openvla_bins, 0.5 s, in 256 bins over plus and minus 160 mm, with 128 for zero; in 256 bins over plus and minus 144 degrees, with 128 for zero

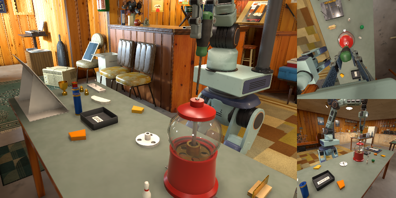R 126 -167 524, 0 93 36, -75 24 -62, 30. Base. Camera 486, 0 -93 -36

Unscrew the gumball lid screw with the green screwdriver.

128 127 130 128 178 147 0 128 128 128
